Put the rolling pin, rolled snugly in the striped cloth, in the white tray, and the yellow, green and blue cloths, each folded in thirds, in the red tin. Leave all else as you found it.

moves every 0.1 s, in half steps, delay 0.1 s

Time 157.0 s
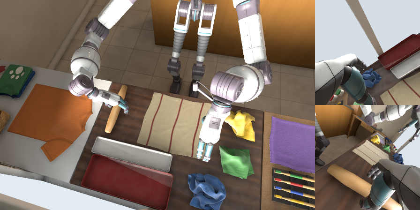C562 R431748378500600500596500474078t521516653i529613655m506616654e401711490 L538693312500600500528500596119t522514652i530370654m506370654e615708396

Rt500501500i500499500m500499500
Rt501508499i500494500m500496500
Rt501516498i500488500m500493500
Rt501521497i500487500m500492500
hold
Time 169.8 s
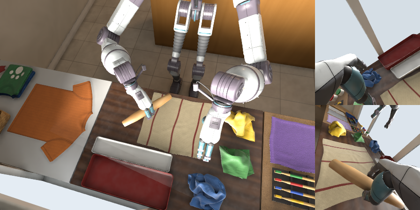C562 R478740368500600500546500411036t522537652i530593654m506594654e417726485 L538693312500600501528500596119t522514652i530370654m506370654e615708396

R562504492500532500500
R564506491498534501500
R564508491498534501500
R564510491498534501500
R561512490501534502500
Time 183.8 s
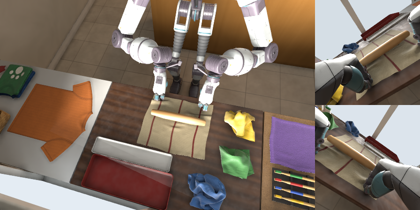C562 R495751394499600497474497404000t520552653i528563655m505558653e432743501 L551752377499600497527503596000t521449653i533441654m506442653e653742456

Rt502476501i501529500m500531502 L500508496t501526501i498463502m499465501
Rt501470501i500529500m501527500 Li499469501m500474501
Rt500473500i500525498m502519498 Lt500528501i497473498m501483499
Rt500476499i500510499m501508499 Lt500525500i497488498m501495500
Rt500482499i500502500m500502500 Lt500524500i499498500
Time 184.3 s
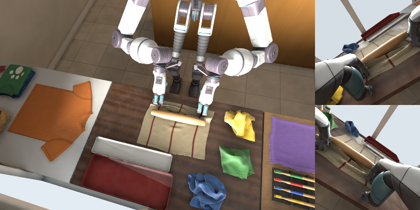C562 R495751393499600497474497404046t522528653i529594654m506594654e431743501 L551752376499600496527504596041t522467653i530405655m505406655e652742456

R500506500t500487500i500496501 Lt500519500i501504501m500501500
Li501505501
Rt500496501m500499500
Rt500502501 Lt500506500
Rt500509501 Lt500504501
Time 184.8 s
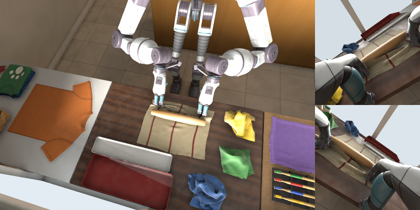C562 R495752393499600497474497404065t522510652i529596655m506596654e432743501 L551752377499600497527503596062t522487652i530405655m506404655e652742456

Rt500504500 Lt500501501
Rt500514499i500492499m500496499 Lt500500501
Rt501525497i500484497m500492498 Lt500499501
Rt502533495i500480496m500490498 Lt500498501
Rm500492499 Lt499497501
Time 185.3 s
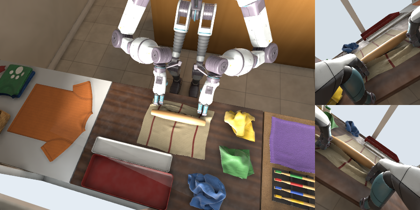C562 R495752394499600497474497404055t521514653i529589654m506591653e432743501 L551752377499600498527503596061t522486653i530405655m506404655e652742456

Rt500505500i500514503m500507502 Lt499496500
L500510496t499496500
Rt500504500 Lt500495500
Rt500507500i500509501m500504501 Lt500494500
Rt500509499i501507500m500503500 Lt500493500
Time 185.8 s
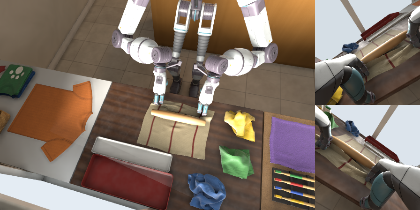C562 R495752394499600497474497404057t521515653i529591654m506594654e432743501 L551752377499600498527502596060t521485654i530405655m506404655e652742456

Rt501511499 Lt500492499
Rt501512499 L500510493t500491499
R496504493t501512499 Lt500490499
R495504491t501513499 L499508491
Rt501515499 Lt500492499
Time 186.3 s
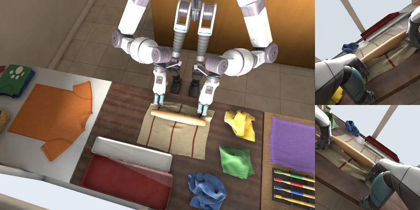C562 R495752394499600497474497404061t521515653i530597654m506596654e432743501 L551752377499600498527502596056t521481653i530405655m506404655e652742455

R497504490t500516499i500500501m500500501 Lt500493500
R496504489t500517499 L499508494t500494500
Rt500519499i500499501 L500508493500500500500
Rt501521498 L499508491
R496504489t501522497 L499508491t501497500
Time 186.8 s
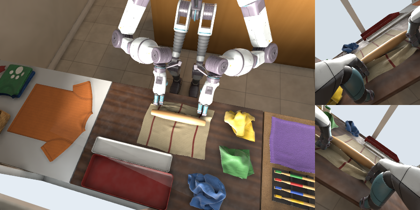C562 R495752394499600497474497404061t521514654i530596655m506596655e432743501 L551752377499600498527502596052t521477653i530405655m506404655e652742455

R495506487t501523496i500500499 L498508492
Rt501525496m501500500
R495504487t501527496 L499508494t501498500
R495504487t501528496 L499508494t501499500
R494504485500500500500t501530495
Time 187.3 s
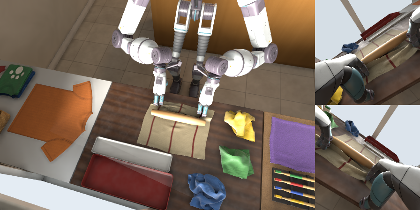C562 R495752393499600497474497404062t521513654i530595654m506595654e432743500 L551752376499600498527502596052t521477653i530405655m506404655e651742455

Rt501531495 L499508494t501499499
R494504485t501533495m500501501 Lt501499499
Rt502535494 L498508492t501500500
Rt502536494i500501501
R493504483t502538493m499501501 L499506494
Rt502539492
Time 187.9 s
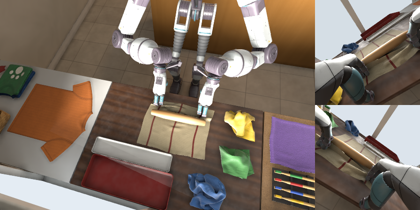C562 R495752393499600497474497404062t521513654i530595654m506595654e432743500 L550752375499600498527502596054t521479653i530405655m506404655e651742454

Rt502540492
Rt502542491 Lt502499500
R493504483t503543491i500502500m500502501
hold
R493504483502500499500t503543490 L499508494
R492506482503500498500 L499508494502500499500
L499510494503500498500
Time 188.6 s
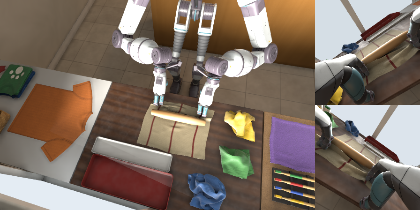C562 R495752393499600497474497404062t521513654i530595655m506595654e432743500 L550752375499600498527502596054t521479653i530405655m506404655e651742454

R492506482506500499500t502543490
Rt501511498
Rt499477506i501500500m500501500
R501508502t499470507i500501500m500502500 Li500498500
Rt499478504 Lt501497500i500498500
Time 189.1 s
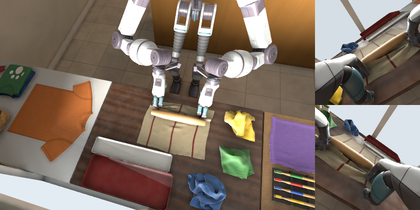C562 R494752391500600499473499404038t522537650i530595655m506595654e432743498 L550752375500600499527501596054t522480653i530406655m506405655e651742453

Li500498500
Rt500504501i500498500m500498500 Lt500497500i500503500m500503500
Rt500510500i500494500m500494500 Lt500494500i500506500m500506500
R501508502t500512500i500491500m500491500 L502508499t500490500i500510500m500509500
R501508502500500500500t500512500i500489500m500489500 L501508502t500488500i500512500m500511500
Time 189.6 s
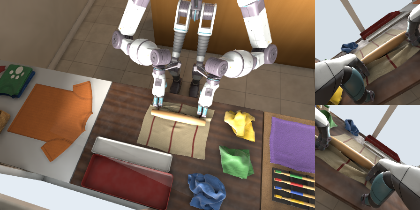C562 R494752391500600499474499404045t521527653i530593654m506591654e432743498 L550752375500600500527500596050t521479653i530409655m506409655e651742453

R502508503498500501500t500510500i500489500m500489500 Lt500488500i500512500m500511500
R500508504t500505500i500489500m500490500 L500510500t500488500i500505500m500506500
R499510503498500501500t500504499i500495500m500496500 L502510499t500488500i500505500m500505500
R498510501t500505499i500495500m500497500 L502510499t501496499m500502500
R501510502497500502500t501509498i500496499m500498499 L502510499496500500500t501488497i500510498m500506499
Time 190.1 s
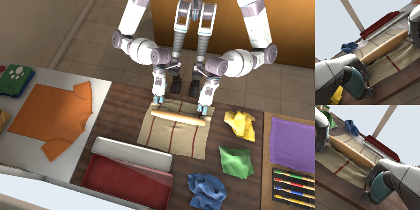C562 R495751393500600499474499404023t521535653i530579655m506578654e432743499 L551752376500600500527500596026t521467654i530422655m506421655e651742454

R501510502t502520495i500489497m500494498 L503510501t502478493i500516495m500509497
R499510503t503530490i500484494m501491497 L501510502t503470490i499519493m500511496
R499508503t503522492 L501508502t502479493i499513495
R500504504498500501500t501507497i500495498m500496499 Lt501493498i500505499m500503500
R501504506498500501500t501498502i500499500m500501501 L502502503t501500501i500502501m500499502
